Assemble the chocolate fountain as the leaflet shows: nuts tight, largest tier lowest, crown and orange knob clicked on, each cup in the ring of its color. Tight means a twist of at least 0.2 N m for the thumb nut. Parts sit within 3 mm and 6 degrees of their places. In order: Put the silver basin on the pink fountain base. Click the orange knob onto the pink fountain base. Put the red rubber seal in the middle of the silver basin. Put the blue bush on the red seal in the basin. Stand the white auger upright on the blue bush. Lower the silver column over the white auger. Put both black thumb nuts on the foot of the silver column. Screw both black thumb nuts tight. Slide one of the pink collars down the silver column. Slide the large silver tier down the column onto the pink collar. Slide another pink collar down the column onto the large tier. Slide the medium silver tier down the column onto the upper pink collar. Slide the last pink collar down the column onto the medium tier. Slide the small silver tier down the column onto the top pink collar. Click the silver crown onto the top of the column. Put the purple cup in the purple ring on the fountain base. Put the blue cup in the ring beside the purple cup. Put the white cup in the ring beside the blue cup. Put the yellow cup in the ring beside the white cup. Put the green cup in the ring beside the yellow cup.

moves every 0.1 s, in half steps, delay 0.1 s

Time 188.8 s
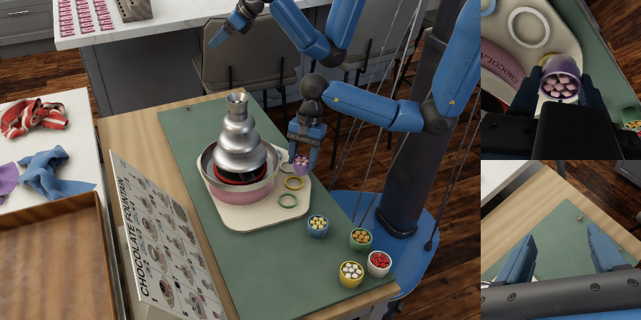C540 R477625547431571518525500597067e572640553 L539685468490598481588499452051e623642459

L462504593
L455500590
L446500584
L440500578
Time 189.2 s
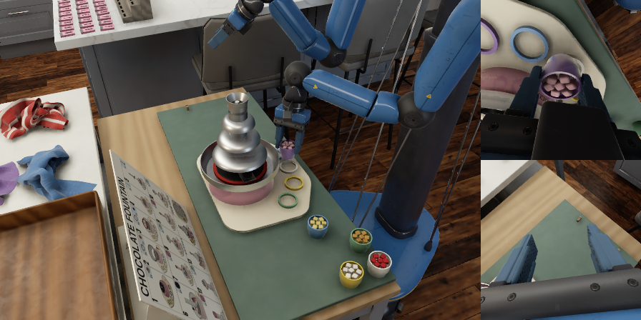C540 R477625547431570518525500597067e572640553 L530686488490598481588499452051e610640465

L429498567
L421498555
L422500541
L432502525
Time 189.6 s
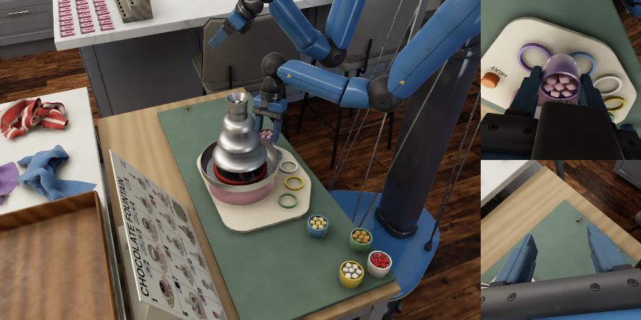C540 R477625548431570518525500597067e572640553 L514687501491598481588499452051e593633475

L455504506
L475504492
hold
hold
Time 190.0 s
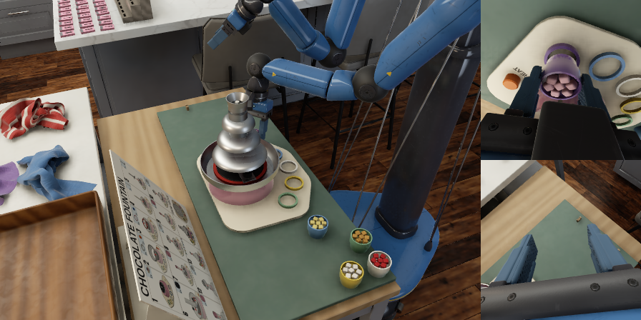C540 R477625548431570518525500597067e572640553 L505688503490598482588500452051e584628479

L501498498
hold
L500500500
hold
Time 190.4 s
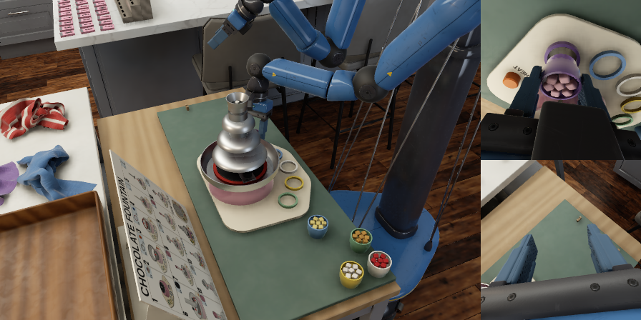C540 R477625548431570518525500597067e572640553 L506688502490598482588500452051e583628479

hold
L500502500
L500508500
L501514498
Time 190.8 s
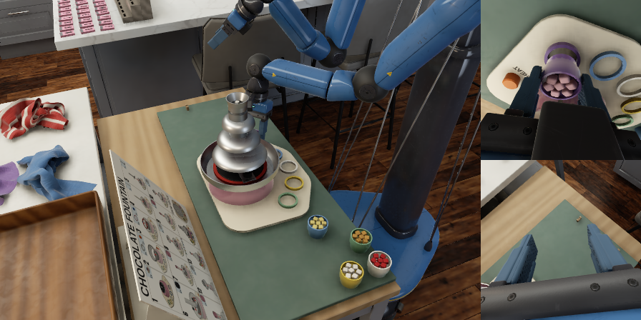C540 R477625547431570518525500597067e572640553 L506688502490598482588500452051e583628479

L501518498
L502520501
L502516501
L500510500502502501500
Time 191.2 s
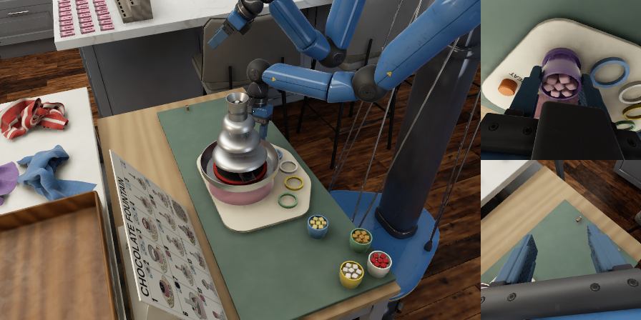C540 R477625547431570518525500597067e572640553 L506692502490598482588500452051e583627479

hold
L500502500
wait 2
L500504500500500500511
hold
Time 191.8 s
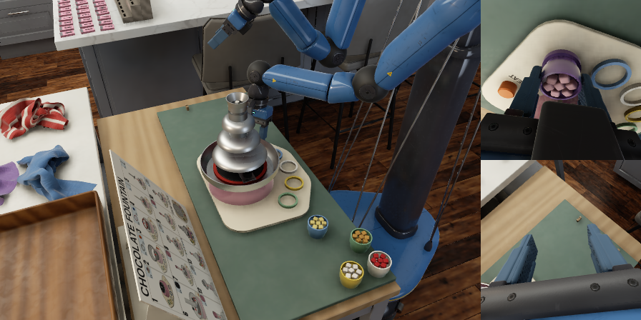C540 R477625547431570518525500597067e572640553 L506693502490598482588500452051e583627479

hold
hold
L500492500
L502480501
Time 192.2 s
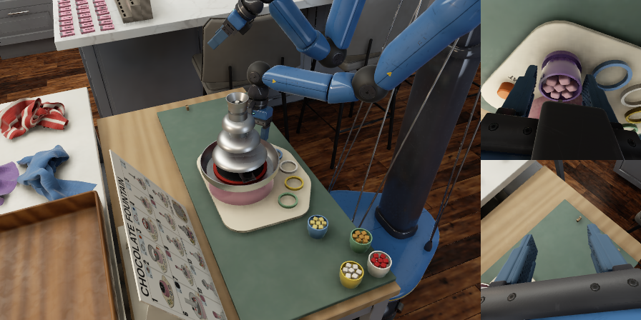C540 R477625547431570518525500597067e572640553 L506694502490598482588500452062e583628479

L502460501
L500436500
L504420495
L512416485
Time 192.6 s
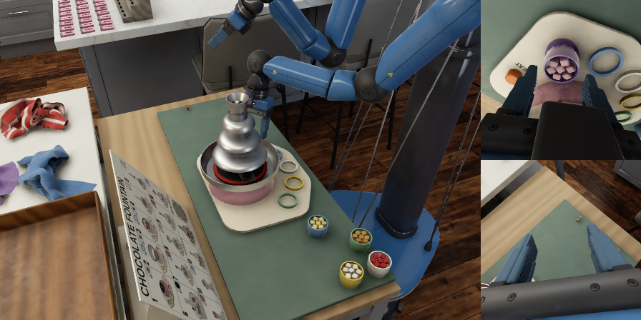C540 R477625548431570518525500597067e572640553 L506683502490598482587501452062e584628478

L529432464500502500504
L550462438498504499500
L568484419498504499500
L577498407501506498500
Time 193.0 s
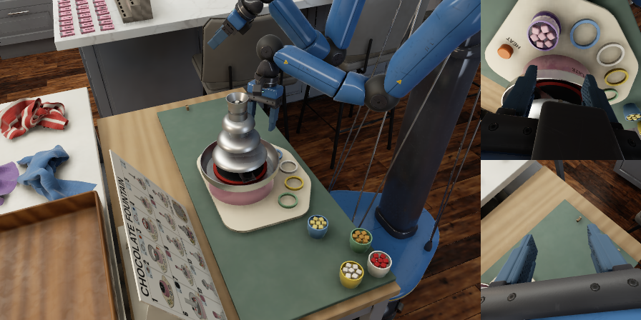C540 R477625548431570518525500597067e572640553 L516670490489598482586501449064e594634471

L578504404501506498500
L578506404498506499500
L573508400498506499500
L562514395498506499500
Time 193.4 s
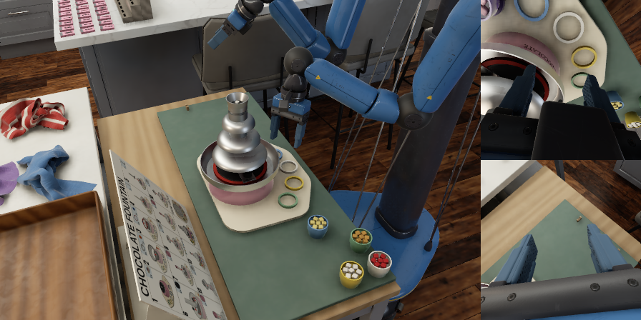C540 R477625547431570518525500597067e572640553 L531671471488598483584501446066e608639463

L546522391498506499500
L534528384498506499500
L525530381498506499500
L522532382498506499500
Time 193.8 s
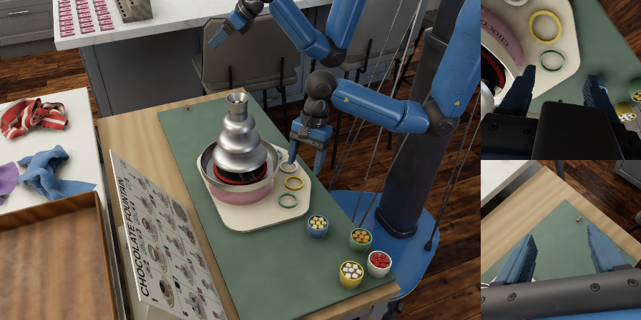C540 R477625547431570518525500597067e572640553 L540676444487598484581501441066e624642458

L521532384498506499500
L520530388498506499500
L518524408498504499500
L511518438498504499500
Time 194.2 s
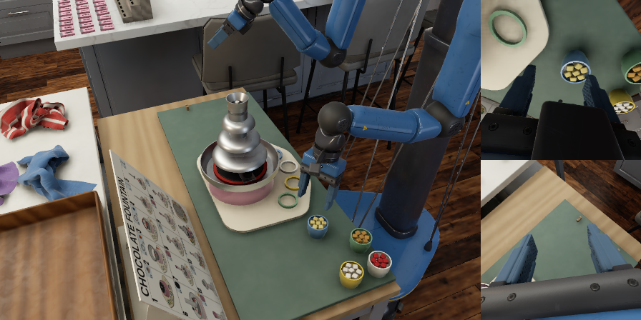C540 R477625547431570518525500597067e572640553 L544682423487598485579501438066e626642457

L506510464
hold
hold
hold
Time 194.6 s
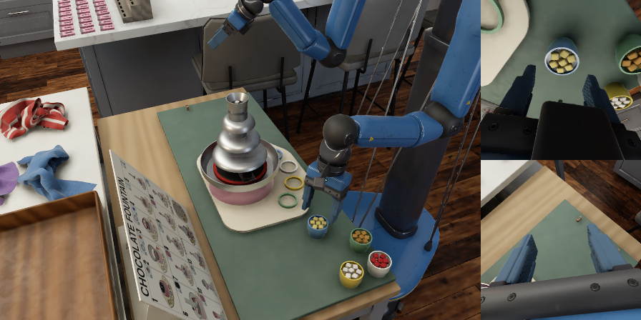C540 R477625547431570518525500597067e572640553 L545684416487598484578500437066e625642457

L500514500
L500532500
L502548501
L502554501
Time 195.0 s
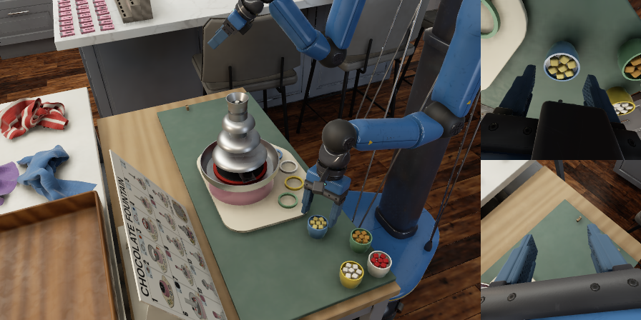C540 R477625547431570518525500597067e572640553 L545688416487598484578500437066e625642457

L502540501499498502500
L502522501499498502460
L500510500500500500460
L500502500500500500460
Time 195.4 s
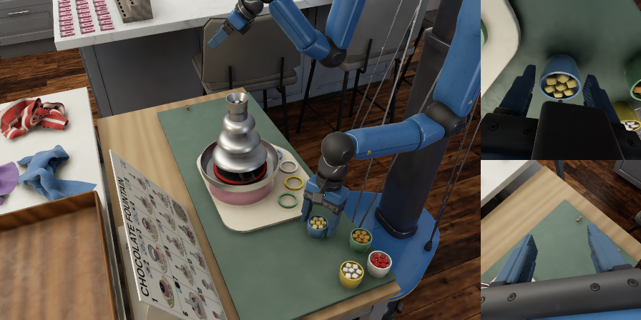C540 R477625547431570518525500597067e572640553 L546696416487598484578500438066e627642457

hold
L500500500500500500460
L500500500500500500490
L500498500500500500490
L500490500500500500490
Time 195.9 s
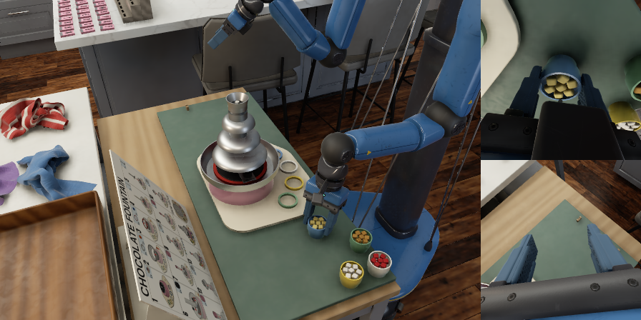C540 R477625547431570518525500597067e572640553 L545696416487598484578500438051e627642457

L499480502500502500500
L500468511500504500500
L501458526500506500500
L502466556500512500500
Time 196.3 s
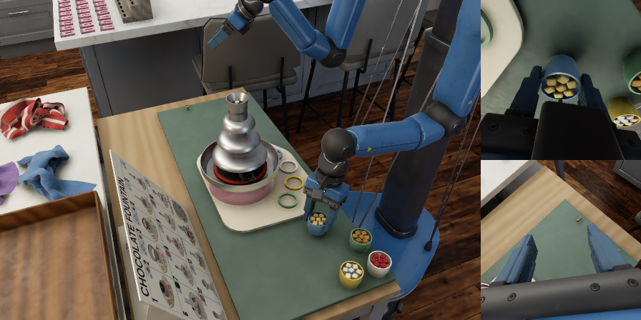C540 R477625547431570518525499597067e572640553 L545691418486598484577500436050e627642458

L500480588500520500500
L499492609500526500500
L499498618500528500500
L496500621502530501500
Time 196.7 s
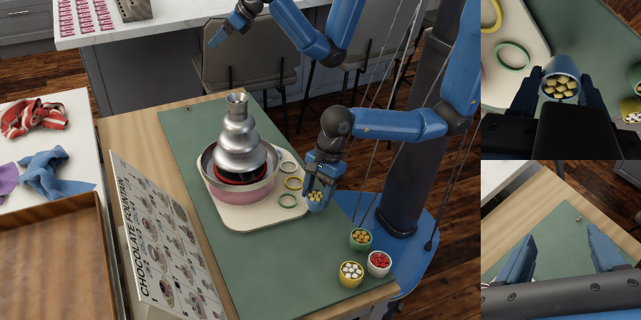C540 R477625548431570518525499597067e572640553 L545687438484598485566499425050e634642458

L488500620503530499500
L472500616503530499500
L455502611502530501500
L439502607502530501500
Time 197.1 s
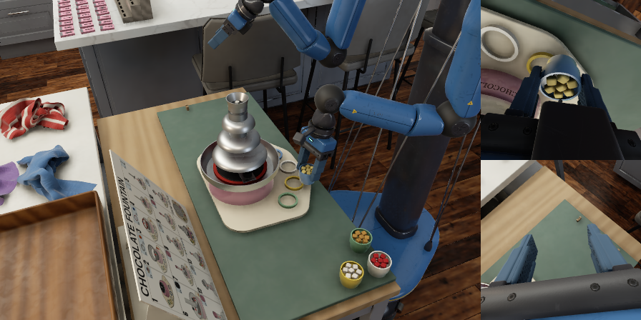C540 R477625547431570518525499597067e572640553 L541687464482598489547499412050e628642458

L432500604502530501500
L431500600502528501500
L437500591502524501500
L454498568502518501500
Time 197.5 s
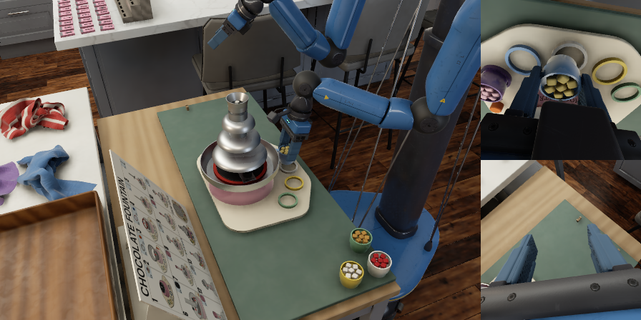C540 R477625547431570518525499597067e572640553 L529688483480598493529500404050e616641462

L471498540502512501500
L486498518500506500500
L496498505500502500500
hold
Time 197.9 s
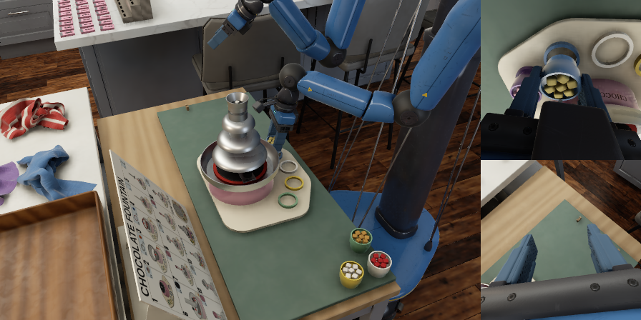C540 R477625548431570518525500597067e572640553 L522688494480598496520500402050e607639466

L500500500
hold
L500502500
L501504498
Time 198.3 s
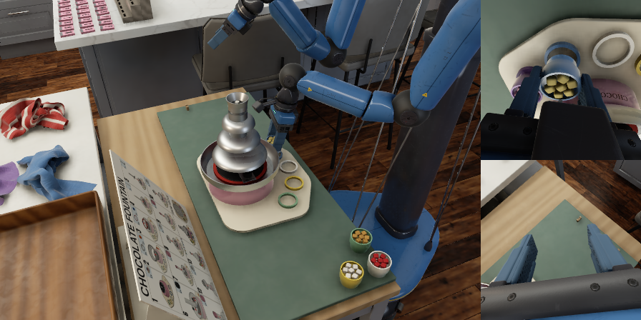C540 R477625548431570518525500597067e572640553 L522688494479598496520500402050e607639466

L501510498
L500516500
L500518500
L500518500
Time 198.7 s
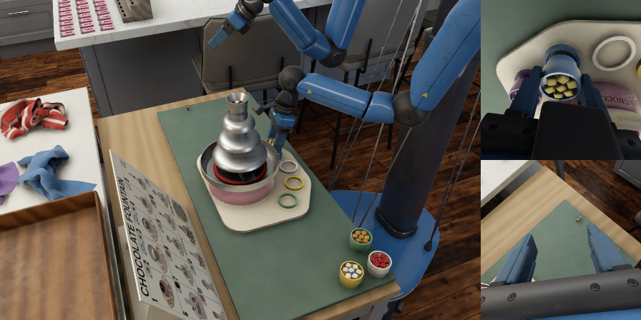C540 R477625547431570518525500597067e572640553 L522691494479598496520500402050e608639466

L500514500
L500508500
L503504499
hold
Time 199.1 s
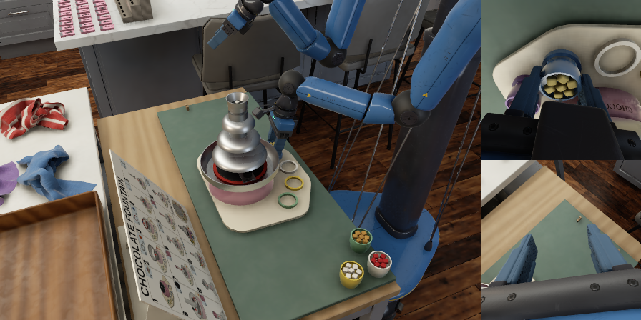C540 R477625547431570518525500597067e572640553 L522693494479598496520500402050e608639466

hold
hold
L500502500500500500512
hold
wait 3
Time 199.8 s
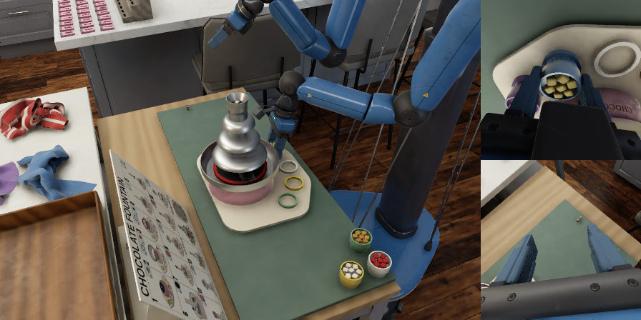C540 R477625547431570518525500597067e572640553 L522693494479598496520500402061e608639466

hold
L502492501
L502480501
L501458496
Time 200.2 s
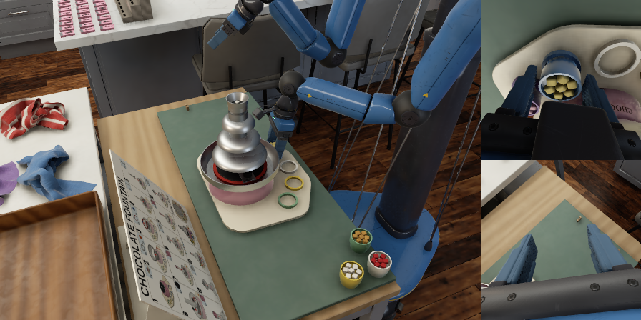C540 R477625547431570518525500597067e572640553 L522692494479598496520500402062e608639466

L503434493500498500500
L515434472500488500500
L530454439500474500500
L545478410501462498504
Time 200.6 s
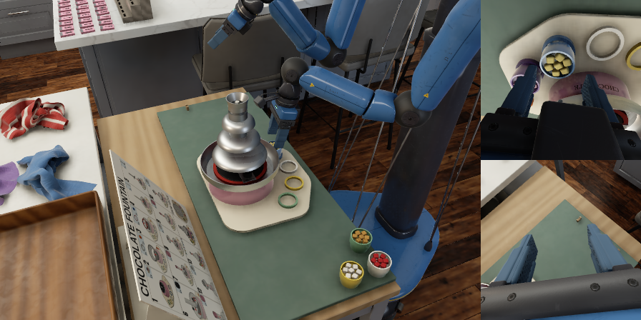C540 R477625548431570518525500597067e572640553 L524680489479598495526501403062e611640464

L557496391499454497500
L561506382498450499500
L562508378498450499500
L564508379498450499500
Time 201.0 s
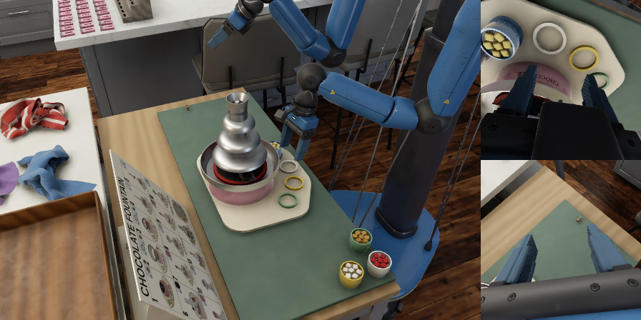C540 R477625547431570518525500597067e572640553 L535679468482598489554501416064e621641459

L564508379498448499500
L563508381498448499500
L563508381498448499500
L564508379498448499500
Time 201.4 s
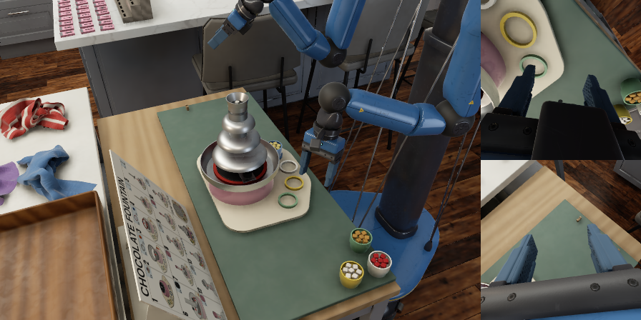C540 R477625548431570518525500597067e572640553 L550681439489598483584500446066e635641459

L562508378498448499500
L564508379498448499500
L564508379498450499500
L561508382498450499500
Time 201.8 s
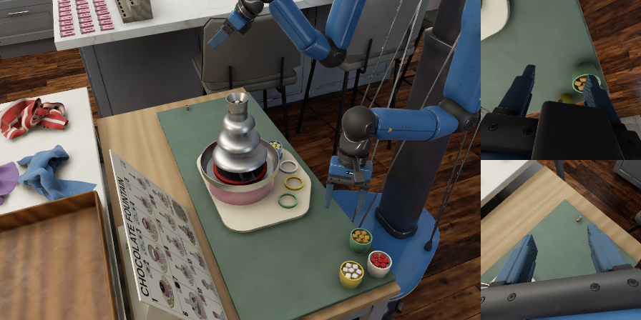C540 R477625548431570518525500597067e572640553 L562682416495598481597500477066e635641462

L559506386498450499500
L550506404498458499500
L537504433496472499500
L521502461496484499500
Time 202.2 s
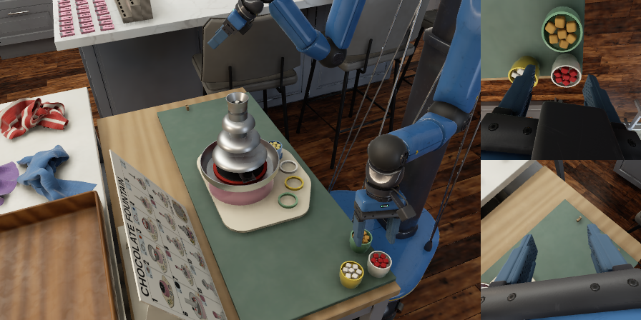C540 R477625547431570518525500597067e572640553 L576684390502598480599501515066e628642458

L508500484
hold
hold
hold
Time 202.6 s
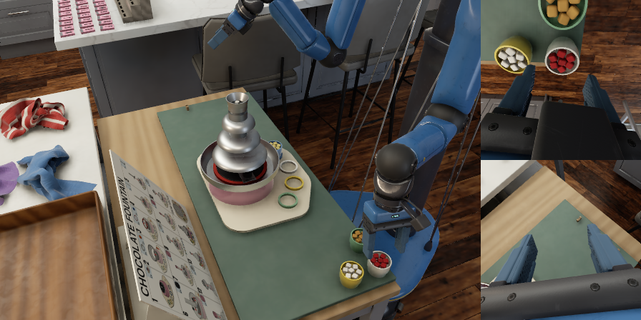C540 R477625548431570518525500597067e572640553 L578684387504598479598500519066e627642458

L500516500
L500532500
L499546502
L499552502
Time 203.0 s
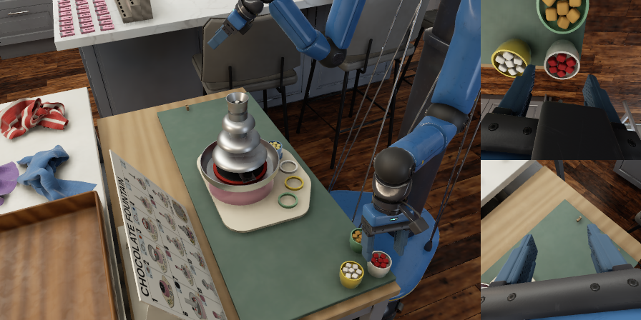C540 R477625547431570518525500597067e572640553 L578687387504598479598500519066e628642458

L500542500
L500524500500500500460
L502508501500500500460
L502500501500500500460
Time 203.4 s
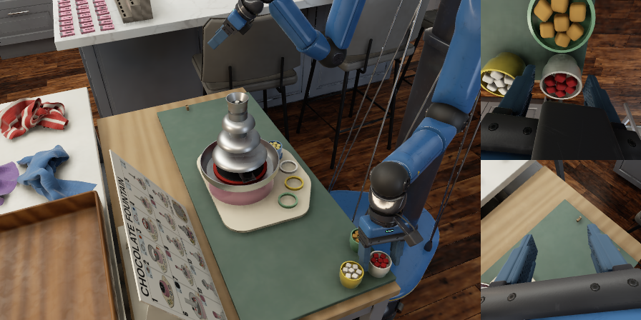C540 R477625547431570518525500597067e572640553 L577696387504598479598500519066e628642459

hold
L500500500500500500460
L500500500500500500490
L500498500500500500490
